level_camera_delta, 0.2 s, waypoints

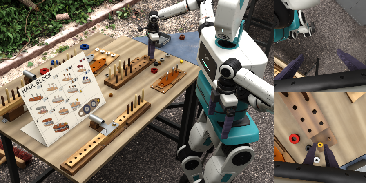R 143 1272 2013, 0 100 -1, -24 0 97, 29. L 358 998 1104, 0 100 0, 21 0 -98, 128. Base. Camera 1319, 3 61 79, 100 -5 0

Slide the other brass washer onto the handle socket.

R500521500500500500500 L500500500 B500500500
